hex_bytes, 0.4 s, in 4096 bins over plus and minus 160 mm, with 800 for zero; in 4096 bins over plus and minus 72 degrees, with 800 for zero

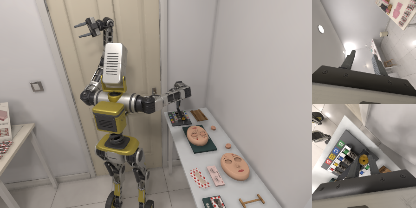R 179 875 1453, 0 100 0, 44 0 90, 26. L -486 175 1216, -77 15 -62, 30 94 -15, 50. Base. Camera 960, -2 51 86, 100 3 0

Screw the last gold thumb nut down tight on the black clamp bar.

8007FD8C48058079C5D608008008008008008008B6800800800
